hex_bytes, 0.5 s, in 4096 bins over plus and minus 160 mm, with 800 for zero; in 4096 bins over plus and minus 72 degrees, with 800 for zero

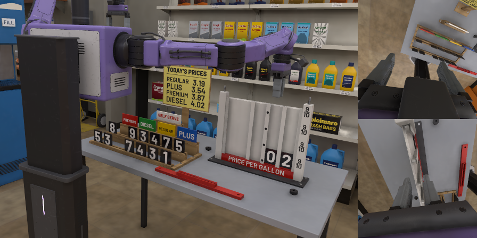R 402 214 1242, 0 100 0, -58 0 -82, 26. L -312 -5 1688, 0 100 0, 91 0 -42, 94. Base. Camera 558, 1 26 97, 100 -4 0

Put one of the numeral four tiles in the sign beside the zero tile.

3279A573E800800800B82800800800800800800000800800800
